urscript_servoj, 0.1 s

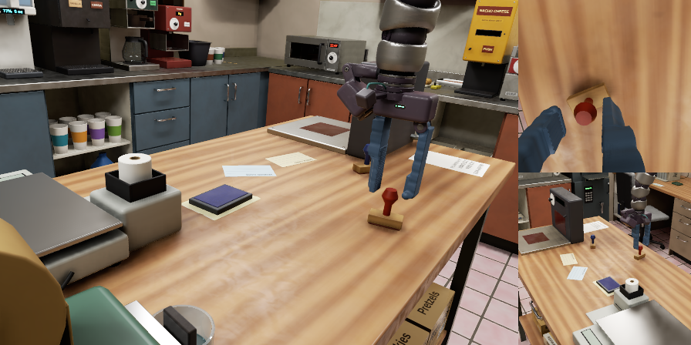R joints 56 18 0 23 -1 11 49, 314 -437 77, -2 1 -100, 97 -25 -2, 50. Torso joints 369. Camera 267 313 361, 34 -87 -36, -92 -39 7
servoj([0.9845, 0.3160, 0.0036, 0.4087, -0.0255, 0.1904, 0.8497])
rq_move(145)
set_torso([0.369])

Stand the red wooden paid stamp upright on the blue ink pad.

servoj([0.9844, 0.3293, 0.0068, 0.4126, -0.0300, 0.1677, 0.8481])
rq_move(149)
